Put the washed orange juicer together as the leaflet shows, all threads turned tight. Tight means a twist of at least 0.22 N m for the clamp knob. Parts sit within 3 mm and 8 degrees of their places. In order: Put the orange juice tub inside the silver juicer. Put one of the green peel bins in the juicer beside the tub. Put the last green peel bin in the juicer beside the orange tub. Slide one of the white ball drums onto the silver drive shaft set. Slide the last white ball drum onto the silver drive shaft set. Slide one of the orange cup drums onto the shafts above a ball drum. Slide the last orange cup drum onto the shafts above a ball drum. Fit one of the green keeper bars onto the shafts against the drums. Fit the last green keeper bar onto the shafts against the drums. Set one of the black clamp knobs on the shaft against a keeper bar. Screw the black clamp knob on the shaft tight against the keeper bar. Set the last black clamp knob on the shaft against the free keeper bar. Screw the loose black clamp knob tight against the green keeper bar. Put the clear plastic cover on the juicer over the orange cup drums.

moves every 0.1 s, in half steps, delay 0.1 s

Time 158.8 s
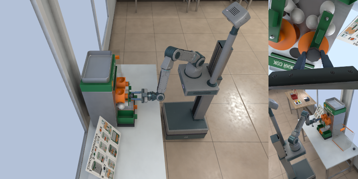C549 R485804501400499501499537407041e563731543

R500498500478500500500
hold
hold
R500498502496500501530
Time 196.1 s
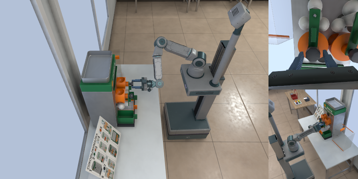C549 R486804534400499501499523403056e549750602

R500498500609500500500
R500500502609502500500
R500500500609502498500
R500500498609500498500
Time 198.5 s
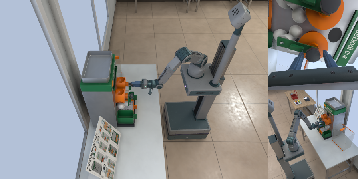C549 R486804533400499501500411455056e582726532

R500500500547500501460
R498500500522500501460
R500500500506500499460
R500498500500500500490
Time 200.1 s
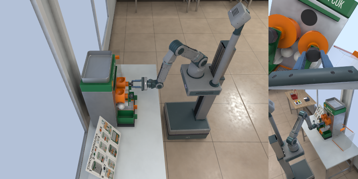C549 R486803534400499501501460592040e572723549

R500500498387500501500e470506553
R500500498387500501500
R500500498387500501500
R499500496387500501500
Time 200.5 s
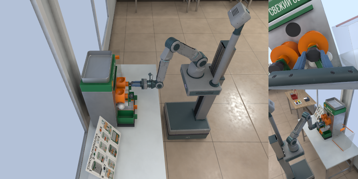C549 R485803534400499501501542591040e566724560

R499500496387500501500
R499500496387500501500
R499500496387498501500
R499500496387498501500e471530563
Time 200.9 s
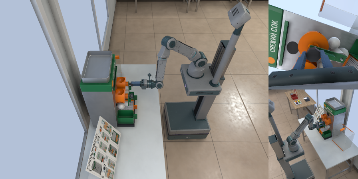C549 R485804534400499502499596528040e561728572

R499498494387498501500
R499498494387498501500
R499498494387498501500
R499498494387498501500
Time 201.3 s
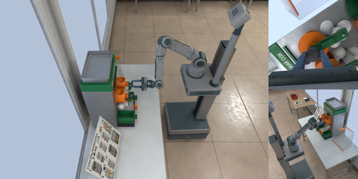C549 R485804534400499502498585447040e555735585

R499496494393500502500
R499496496419500502500
R499496496450498502500
R499496496464500503500
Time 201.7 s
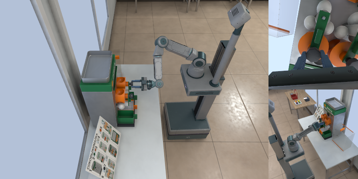C549 R485804534400500502498532405040e550746598

R499496496466500503500
R499498496466500501500
R502500498468498501500
R502504498476498500500
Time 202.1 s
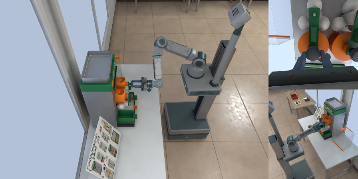C549 R485803534400499502498509400040e549750602

R501504496484498500500
R499504496490498500500
hold
hold
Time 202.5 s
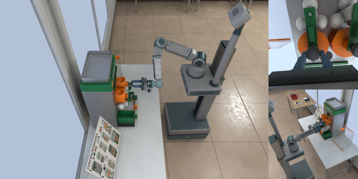C549 R485803534400498502498501400040e548753604

R499504496496500499530
hold
R500504498
hold
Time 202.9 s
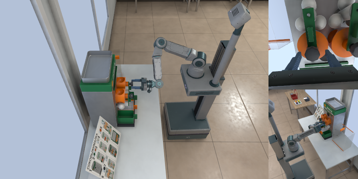C549 R485804533400498502498500400070e548753604

R516502502
R542502500
R549500519502496502500
R536498551505488503500
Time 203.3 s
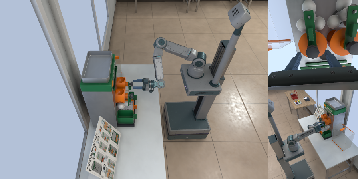C549 R491804534400498501499499400070e548753604

R517498582504484501485
R503496597504482499500
R488490597506484497500
R474486597505488493500
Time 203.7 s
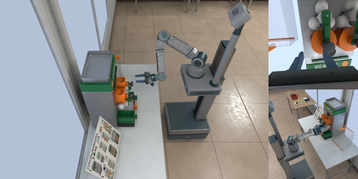C549 R494803551401498489511503401055e556746619

R464482593504492489500
R455478590504496483500
R453474586503500479500
R453470586503502477500e569434516
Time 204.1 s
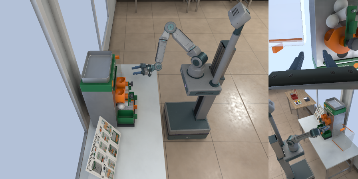C549 R486799572402509485516505401055e572734635

R452468586503502477500e563436504
R452464582502504475500e556444495
R450464581502506475500e543454487
R445466579502506473500e529460477
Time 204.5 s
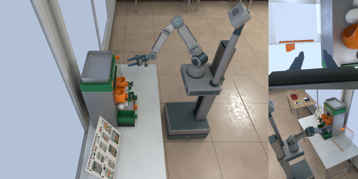C549 R475792590404526488514504401055e585721636

R444470581500508472500e515464465
R444472581500508472500e500466449
R450476568500508476500e488476449
R457484547500504484500e481492467
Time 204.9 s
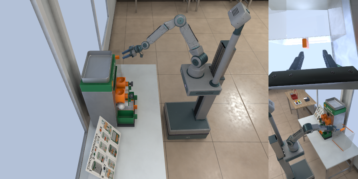C549 R463785608411545493509502400055e589714629

R472494527499502492500
R488500514
R498500502
hold
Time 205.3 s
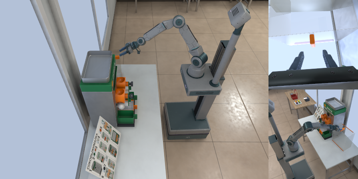C549 R458783613413549494507501400055e586713625

hold
hold
R475516498500498500500
R453534497
R447544496500498500500
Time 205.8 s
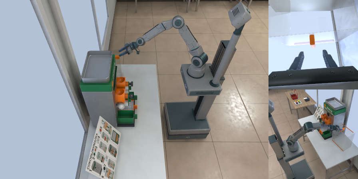C549 R455786613413549493508501400055e584714625

R455542495500498500500
R465534497
R471530498
R482522499
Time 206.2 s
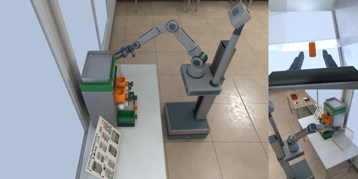C549 R445794612413550492509501400055e574724625

R490514498
R494506499
hold
hold
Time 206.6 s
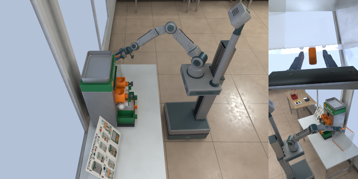C549 R443797612413549492509501400055e571727625

R502500500500500500460
R502500500500500500460
R500500500500500500460
R500498500500500500474
hold
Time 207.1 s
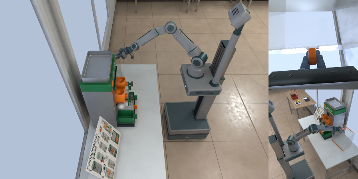C549 R443797612413549492509501400016e571727625

hold
R500496500
R500484500
R500470500
R500456500
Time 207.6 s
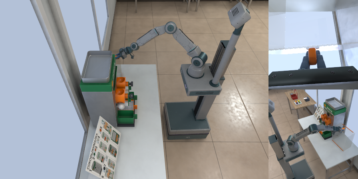C549 R443797612414550492509501400016e571727625

R502456500
R502468502
hold
R502492500
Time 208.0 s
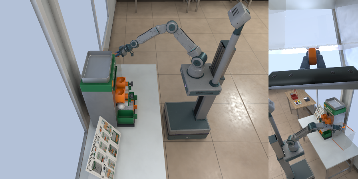C549 R443790612414550492509501400016e572723622

hold
R505494503
R522484511500502502500
R541474518502504500500
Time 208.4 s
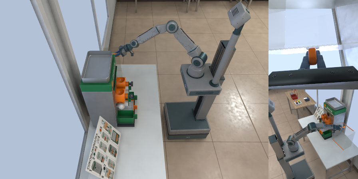C549 R443790612414550492509501400016e573723622

R561468529502506500500
R572466536
R579470541500502502500
R578474545
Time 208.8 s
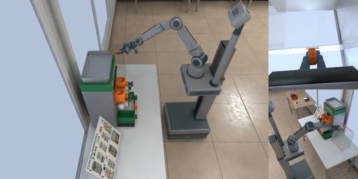C549 R454785617414550496506502400016e583715625

R564478533498500502500
R546484521499500504500
R524490511
R509494503
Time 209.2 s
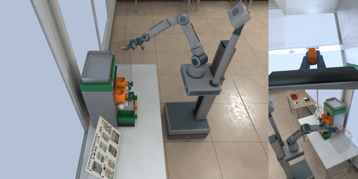C549 R468781625413550496505501400016e596711633

hold
hold
B501500500
B510500500
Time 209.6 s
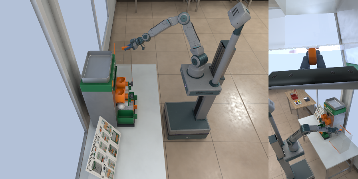C549 R469781625413550496505501400016e597711633

B525500500
B540500499
B546500499
B542500499
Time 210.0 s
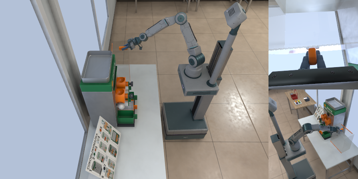C549 R460781625413550496505501400016e588710633

B528500499
B511500500
hold
hold
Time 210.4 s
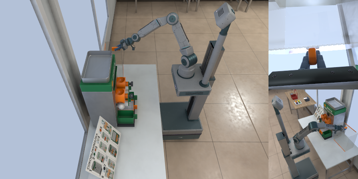C549 R446782625413550496505501400016e575711633

hold
hold
hold
hold
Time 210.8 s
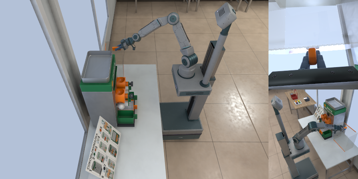C549 R447781625413550496505501400016e575711633

hold
R506494497
R519492481507508503500
R537486462511516504500
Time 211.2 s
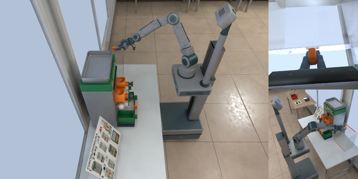C549 R447781625413550496505501400016e576710633

R555480437515520504500
R570476428517522503500
R578472429517524503500
R580468431517524504500
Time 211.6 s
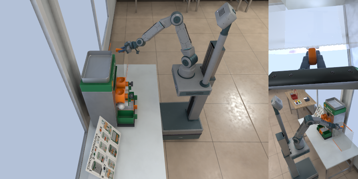C549 R458779614413547515489512401016e579699612

R583468433515524504500
R585468436514522502500
R588474440514522502500
R590478442516522502500
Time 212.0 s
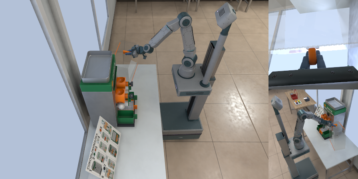C549 R476773599418544537470522407016e590691592

R592484441516520502500
R592488439516518500500
R589488434514518500500
R584488430512516498500
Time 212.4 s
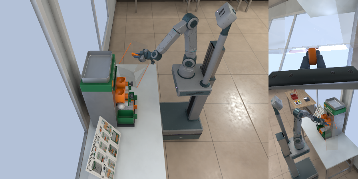C549 R495770587427540555455531417016e597689584

R582488427510510498500
R579488423510506497500
R575488420505504495500
R566490419501500494500
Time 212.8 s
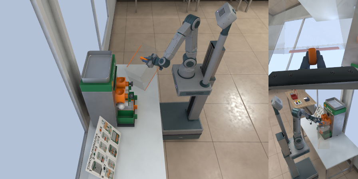C549 R513769571434539564447537424016e599689580

R555490421495494495500
R545490422493492493500
R534488420489488494500
R524490417487484494500
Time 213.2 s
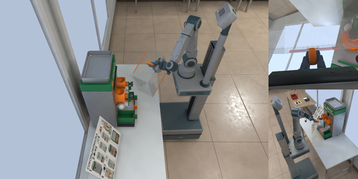C549 R525767553436546561450535421016e601689577

R509486412483482495500
R494482408481480495500
R474480413479478497500e478504501
R462478423482476501500e472504502
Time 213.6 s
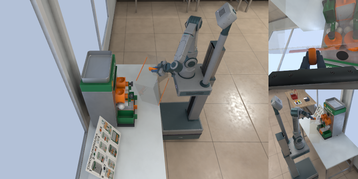C549 R527765534431557545462525411016e602689576

R448476437484478502500e474504500
R437474445484478504500
R425474457487478508500
R415474473490480512500
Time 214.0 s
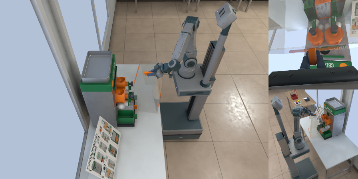C549 R516761519424560524478510403016e598689577

R406478492492480513500
R405480502492480513500
R421484512496484511500
R444488515499490506500
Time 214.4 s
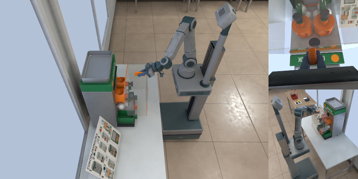C549 R497757516415552506494501400016e592690578

R471492510
hold
hold
R502494500
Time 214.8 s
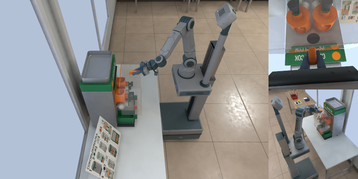C549 R489756518414550502498501400016e589691580

hold
hold
R486496502
R468496503
